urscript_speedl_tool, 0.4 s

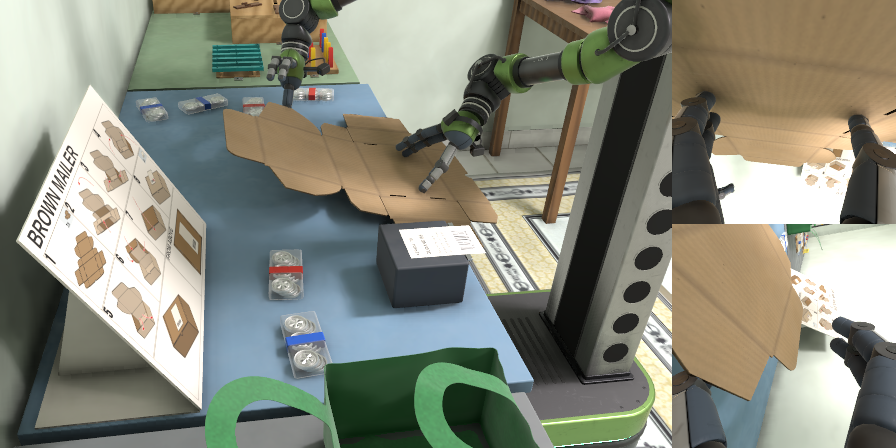R -104 491 1236, -16 23 -96, -4 -97 -22, 96, tips 0 -57 145, 12 56 146, -12 56 146. L 173 595 1154, -73 68 -9, 17 5 -98, 126, tips 0 77 145, 12 -75 146, -12 -74 147. Base. Camera 1416, 1 54 84, 100 -2 0

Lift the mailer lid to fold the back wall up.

speedl(in_tool([0.084, 0.105, -0.034, -0.45, 0.52, -0.06]), a=5) # right
rq_move(63) # right
set_thumb([0.000, 0.002, 0.001]) # right
set_index([0.000, 0.000, 0.000]) # right
set_middle([0.000, 0.000, 0.000]) # right
speedl(in_tool([-0.002, 0.000, 0.002, 0.00, 0.00, 0.00]), a=5) # left
rq_move(13) # left
set_thumb([0.000, -0.002, 0.002]) # left
set_index([0.000, 0.000, 0.000]) # left
set_middle([0.000, 0.000, 0.000]) # left
set_base([0.000, 0.000, 0.000])
